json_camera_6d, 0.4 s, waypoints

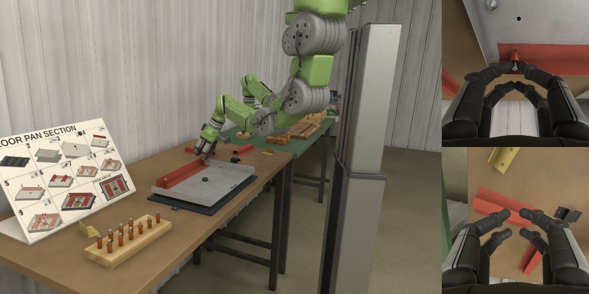R 140 -82 1738, -2 96 27, -19 26 -95, 12, tips 18 -14 147, 18 14 146, -18 14 147, -18 -14 147. L -84 36 1449, -39 82 42, -46 22 -86, 4, tips 19 9 147, 18 -11 147, -18 -7 146, -18 6 146. Base. Camera 1352, 2 -96 -27
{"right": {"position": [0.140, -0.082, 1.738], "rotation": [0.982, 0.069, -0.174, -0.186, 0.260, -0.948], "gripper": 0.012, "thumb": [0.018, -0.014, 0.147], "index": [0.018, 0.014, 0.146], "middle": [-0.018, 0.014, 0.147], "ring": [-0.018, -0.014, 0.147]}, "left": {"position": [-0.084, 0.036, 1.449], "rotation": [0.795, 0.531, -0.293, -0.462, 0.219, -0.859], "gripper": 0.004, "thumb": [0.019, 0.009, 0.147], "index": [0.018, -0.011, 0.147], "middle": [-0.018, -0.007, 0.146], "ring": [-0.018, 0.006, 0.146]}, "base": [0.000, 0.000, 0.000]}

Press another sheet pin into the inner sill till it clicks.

{"right": {"position": [0.141, -0.082, 1.738], "rotation": [0.982, 0.069, -0.174, -0.186, 0.260, -0.947], "gripper": 0.012, "thumb": [0.018, -0.014, 0.147], "index": [0.018, 0.014, 0.146], "middle": [-0.018, 0.015, 0.146], "ring": [-0.018, -0.013, 0.147]}, "left": {"position": [-0.083, 0.039, 1.450], "rotation": [0.795, 0.532, -0.292, -0.462, 0.219, -0.859], "gripper": 0.000, "thumb": [0.019, 0.004, 0.145], "index": [0.018, -0.003, 0.144], "middle": [-0.018, -0.001, 0.144], "ring": [-0.018, 0.000, 0.144]}, "base": [0.000, 0.000, 0.000]}
